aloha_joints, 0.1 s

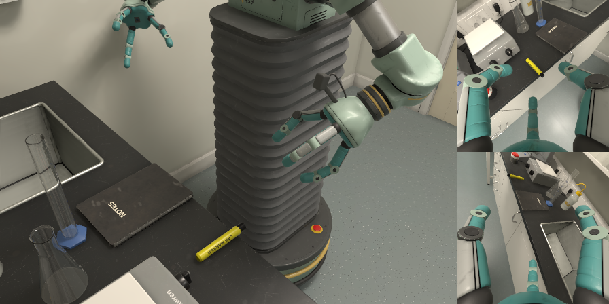R joints 31 56 -26 141 -129 62 -96, 434 -124 209, 52 75 -42, 82 -57 -1, 142, tips 0 -82 147, 71 41 147, -71 41 147. L joints 122 16 122 112 -43 -109 -13, 473 447 189, 71 -39 -58, -34 -92 20, 83, tips 0 55 147, 40 -23 147, -40 -23 147. Torso joints 431. Camera 930 786 648, -52 -58 -62, -74 67 -1
[2.123, 0.286, 2.137, 1.954, -0.758, -1.911, -0.233, 0.58, 0.000, 0.055, 0.147, 0.040, -0.023, 0.147, -0.040, -0.023, 0.147, 0.548, 0.980, -0.461, 2.459, -2.259, 1.088, -1.672, 1.00, 0.000, -0.082, 0.147, 0.071, 0.041, 0.147, -0.071, 0.041, 0.147, 0.431]

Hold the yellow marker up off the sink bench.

[2.065, 0.151, 2.246, 1.955, -0.668, -1.746, -0.140, 0.45, 0.000, 0.046, 0.147, 0.030, -0.017, 0.147, -0.030, -0.017, 0.147, 0.547, 0.981, -0.460, 2.459, -2.258, 1.087, -1.672, 1.00, 0.000, -0.082, 0.147, 0.071, 0.041, 0.147, -0.071, 0.041, 0.147, 0.431]
